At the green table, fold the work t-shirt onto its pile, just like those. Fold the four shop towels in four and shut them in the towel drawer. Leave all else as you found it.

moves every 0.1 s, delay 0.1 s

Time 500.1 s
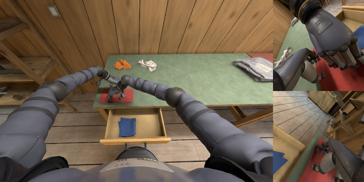C552 R457652351500600500400500497044t515517624i521576625m504576625r487577622l472579609e544586311 L456652378500600500400500498044t515483624i521424625m504424625r488423621l472422609e411575311 E500552

R500512502 L500512501
R500509501 L500509501
R500506500 L501506501
L500503501
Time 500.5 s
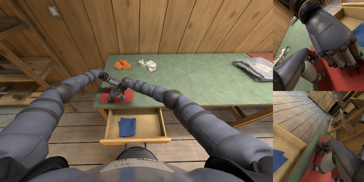C552 R457657352500600499400500497044t515517624i521576625m504576625r487577622l472579609e541589310 L456657378500600500400500498044t515483624i521424625m504424625r488423621l472422609e416578311 E500552

hold
hold
Rt500505500i500496500m500496500r500495500l500496500 Lt500496500i500503500m500503500r500504500l500506500
Rr500494500 Lt500495500i500504500m500504500
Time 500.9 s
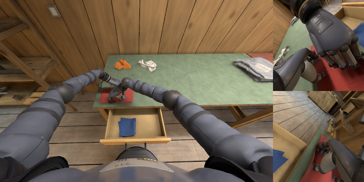C551 R456658352500600500400500497043t515517624i521576625m504575625r487576622l472578609e541589310 L456658378500600500400500498043t515482624i521424625m504424625r488424621l472423609e416579311 E500552

Rt500505500i500496500m500495500l500495500 Lr500504500l500506500
Rt500505500i500496500m500495500r500494500l500495500 L499502500t500496500i500504500m500504500r500504500l500506500
Ri500496500m500495500r500494500l500495500 Lt500497500i500504500m500504500r500504500l500505500
R500502501t500504500i500496500m500495500r500494500l500495500 Lt500497500m500504500r500504500l500505500
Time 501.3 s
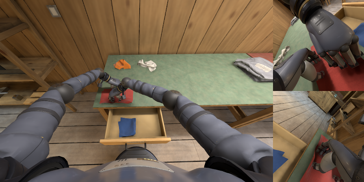C551 R456658352500600500400500497034t515521624i521571625m504570625r487569622l472572609e541589310 L456658378500600500400500498035t515478624i521428625m504429625r488429621l472430609e416579311 E500552

Rt500505500i500496500m500495500r500494499l500495500 Lt500497500i500504500m500504500r500504500l500505500
Rt500505500i500496500m500495500r500494500l500495500 Lt500496500m500504500r500504500l500505500
Rt500505500i500496500m500495500r500494500l500495500 Li500504500m500504500r500504500l501505500
Rt500506500i500496500m500495500r500495500l500494500 Lt500496500i500504500m500504500r500504500l501505500
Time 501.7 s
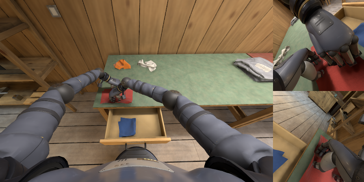C551 R456657352500600500400500497024t515525625i521566625m504563625r487561622l472566609e540589310 L456657378500600500400500498026t515474624i521431625m504434625r488434621l472437609e416579311 E500552

Rt500506500i500496500m500495500r500494500l500494500 Lt500496500m500504500r500504500l500505500
Rt500506500i500495500m500495500r500494500l500494500 Lt500496500i500504500m500504500r500504500l500504500
Rt500507499i500495500m500495500r500494500l500494500 Lt500496500i500504500m500504500r500504500l500504500
Rt500507499i500495500m500495500r500494500l500494500 Lt500496500i500504500m500504500r500504500l500505500
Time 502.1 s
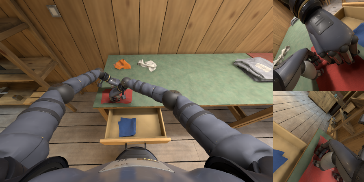C551 R456657352500600500400500497015t515529625i521562625m504558625r487555622l472559609e540589310 L456657379500600500400500498019t515470624i521435625m504438625r488438621l472442609e416579311 E500552

Rt500507499i500495500m500495500r500494500l500494500 Lt499496500i500504500m500504500r500504500
Ri500495500m500495500r500495500l500494500 Lt499496500i500504500m500504500r500504500l500505500
Rt500505500i500494500m500494500l500494500 Lt500495500i500504500m500504500r500504500l500505500
Rt500505500i500494500m500494500 Lt500495500i500504500m500505500r500504500l500505500
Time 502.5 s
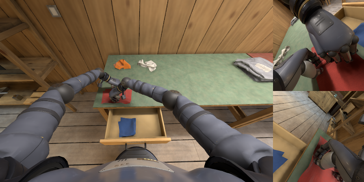C551 R456657352500600500400500497006t515534625i521557626m504553626r487548622l472552610e541589310 L456657378500600500400500498011t515467625i521439625m504442625r488443621l472447609e416579311 E500552

Rt500507499i500493499m500494499 Lt500494500i500505500m500505500r500504500
Rt500503499i500492498m501497499 Li500505500m500506500r500504500
Rt501511497m501495498 Lt500497499i500506500m500502499r500505500
Rt503524492i499487495m501492496 Li500507499r500505500
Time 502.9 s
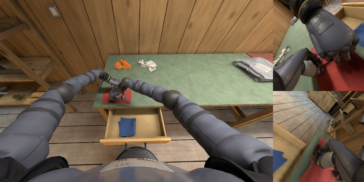C551 R456657352500600500400500497003t514533625i521553626m504551627r487547622l472549610e540589310 L456657379500600500400500498008t515466626i521442626m504445627r488449622l472451609e416579312 E500552

Rt505536484i498482492m501489494 Li500508499r500504500
Rt505538481i498480490m501488493 Lt500489497i499506498m500503499r500501500l500498500
Rt505537482 Lt502477492i499510496m500506498
Lt504466485i498516492m501509496
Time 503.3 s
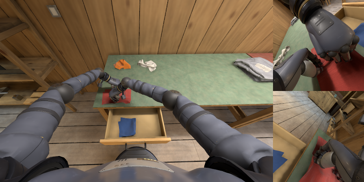C551 R456657352500600500400500497000t513536625i521553626m502551627r487548622l472549610e540589310 L456657379500600500400500498001t516462625i521445626m504447625r488452622l472450609e416579312 E500552

Lt504465483i498518491m501509495
hold
Lm500510495
Li500520491
hold
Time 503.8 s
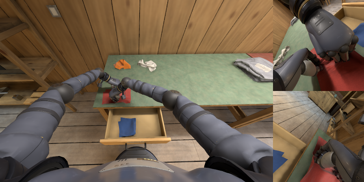C551 R456657352500600500400500497000t513536625i521552626m501551626r487548622l472549610e541589310 L456657378500600500400500498000t516459624i519444626m504447625r488452622l472450609e416579312 E500552

hold
Ll501501500
Lr500501500
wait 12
R502496500 L499496500
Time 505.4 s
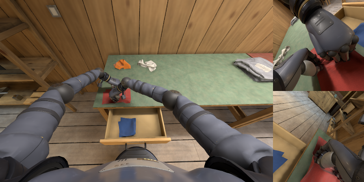C551 R456657352500600500400500497000t513536625i521552626m501551626r487548622l472549610e541589310 L456657379500600500400500498000t517458624i521444626m503448625r488453622l473450609e416579312 E500552

R502488500 L499488500
R501479501 L500478501
R500473500i498480491 L500472500e485482500
R500472499 L500471499e486481500
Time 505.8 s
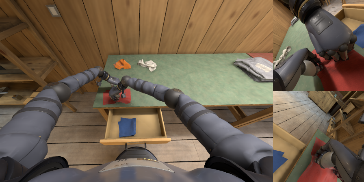C552 R457653352500600500400500497000t513537625i521552626m501551627r487548623l472549610e543587311 L456653378499600500400499498000t517458624i521444626m503448625r488453622l473450609e413576311 E500552

R500476499 L500476499e489485500
R500482500 L500482500
R500488500e505492503 L500488501
R501493500e503493503 L500493500
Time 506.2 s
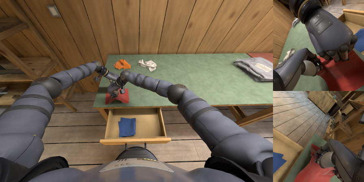C551 R457642352500600500400500497000t513537625i522552626m501551627r487548623l472549610e546582314 L456642378499600500400499498000t517458624i521443626m503448625r488453622l473450609e408569311 E500552

hold
hold
hold
hold
R500491500 L501492500
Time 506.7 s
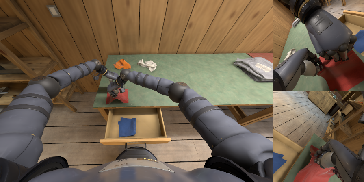C552 R457640352500600500400500497000t513537625i522552626m501551627r487548623l472549610e547581314 L456640378499600500400499498000t517458624i521443626m503448625r488453622l473450609e407568311 E500552

R500481499 L501482500
R502471499 L502471499
R504466497 L503465496
R507464492 L506463492500500499500e486480496
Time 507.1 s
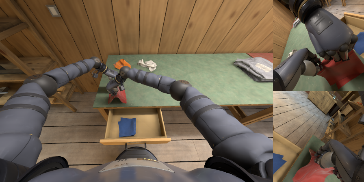C552 R457634352500600500400500497000t513537625i522552626m501551627r487548623l472549610e549578316 L457634378499600500400499498000t517458624i521443626m503448625r488453622l473450609e405565310 E500552

R510467486500500499500 L511467486e484480493
R515474480500500498500 L515474480500500498500e484484493
R519482474500500497500 L518482475500500497500e482490489
R521491471500500496500 L521490471499500496500e484496489
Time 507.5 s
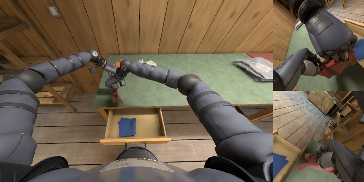C552 R461620347501600500400501497000t513537625i522552626m501551627r487548623l472549610e557571318 L461620373501600501400501498000t517458624i521443626m503448625r488453622l473450609e398557308 E500552

R522498470499500496500 L523497470499500496500e487500490
R523502470499500496500 L523502470500500496500e490500493
R524503470499500496500e524495497 L523503470500500495500e489501493
R524503470500500495500 L524503470500500495500
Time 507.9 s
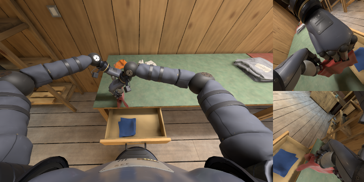C552 R472618333508600500400508498000t513537625i522552626m501551626r487548623l472549610e571568317 L471618359507600500400507498000t517458624i521443626m503448625r488453622l473450609e392556303 E500552

R524503471500500495500 L524503471500500495500
R525504471500500495500 L525505471500500495500
R526505472499500495500 L525505472500500495500
R526507474499500495500 L526507473500500495500e502504501
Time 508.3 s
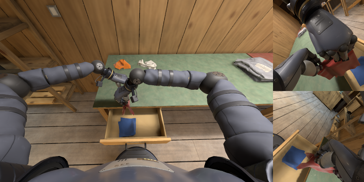C552 R483620320514599501401514498000t513537625i522552626m501551626r487548623l472549610e580567315 L482620346514599501401514498000t517458624i521443626m503448625r488453622l473450609e390558302 E500552

R526509475500500495500 L527508475500500495500e504503503
R526512475500500494500 L526511476500500495500e506506504
R525515476500500494500 L525515476500500495500e507509504
R524518478500500495500 L525518478500500494500e508512504
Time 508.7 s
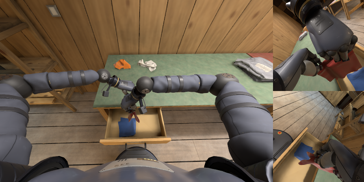C552 R494624309522598500402522498000t513537625i522552626m501551626r487548623l472549610e587567312 L493624336521598501402521497000t517458624i521443626m503448625r488453622l473450609e392560303 E500552

R525520479500500495500 L525521479500500494500
R525522481499500494500 L525523482500500495500
R525523484499500494500 L525524484500500495500
R526524489500500495500 L526524488500500495500
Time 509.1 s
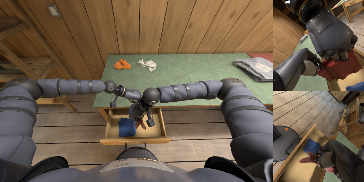C552 R504631302528596501404528498000t513537625i522552626m501551626r487548623l472549610e592570309 L503632328528596501404528497000t517458624i521443626m503448625r488453622l473450609e396565305 E500552

R527525492500500495500 L527525492500500494500
R527526495500500494500 L527525496501500494500
R527527497500500494500 L526527498501500495500
R526527499500499495500 L526527499501500495500
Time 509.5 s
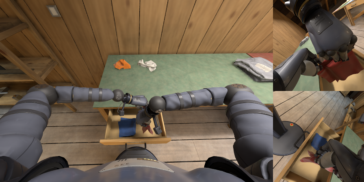C552 R515642298536593500407536498000t513537625i522552626m501551626r487548622l472549610e598573304 L515642324536593500407536498000t517458624i521443626m503448625r488453622l473450609e404577306 E500552

R527527499500499495500e513504489 L527527499500500495500
R530523500501500495500e515500488 L529523500500500495500
R532518500500500496500e518496487 L531517500500500495500
R531511500500500497500 L531511500501499496500
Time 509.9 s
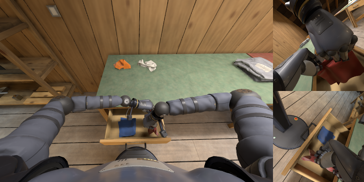C552 R529654298543590501410543498000t513537625i522552626m501551626r487548622l472549610e606575298 L528654324543590500410543498000t517458624i521443626m503448625r488453622l473450609e417596301 E500552

R528507500500500497500 L529507500501499497500
R521503500 L522504501e520507501
R515502500500500498500 L514502501500500499500e514503502
R508500500 L507500501
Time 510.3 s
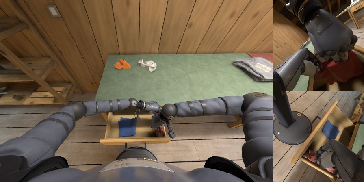C552 R540657298546589501411546498000t513537625i522552626m501551626r487548622l472549610e612572293 L539657324546589501411546498000t517458624i521443626m503448625r488453622l473450609e425600302 E500552

hold
hold
R499500500
hold
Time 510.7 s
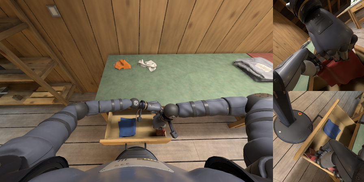C552 R541657298547588501412547498000t513537625i522552626m501551626r487548622l472549610e613572293 L541657324546589501411546498000t517458624i521443626m503448625r488453622l473450609e426600302 E500552

hold
hold
hold
hold
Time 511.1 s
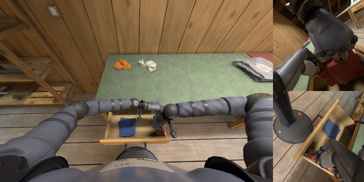C552 R541657298547588501412547498000t513537625i522552626m501551626r487548622l472549610e613572293 L541657324546589501411546498000t517458624i521443626m503448625r488453622l473450609e426600302 E500552

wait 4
R499504500 L498504500
R497508500 L496508499
R493512499 L493512499
R489513500 L490513500
R486512500 L486512500
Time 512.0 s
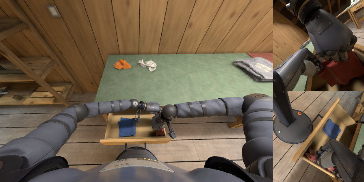C552 R539661298547588501412547498000t513537625i522552626m501551626r487548622l472549610e609576294 L538660324546589501411546498000t517458624i521443626m503448625r488453622l473450609e425604298 E500552

R483509500 L483509500
R482506499 L482507500
R482506499 L482506499
R483507499 L483507499
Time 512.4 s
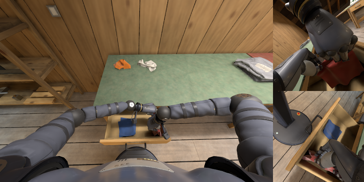C552 R533664298547588501412547498000t513537625i522551626m501551626r487548622l472549610e605579297 L532664324546589501411546498000t517458624i521443626m503448625r488453622l473450609e421606294 E500552

R483509499 L484510499
R485511499 L485511500e493505491
R486513499 L485512500e494505491
R486513500 L486513500e495506490
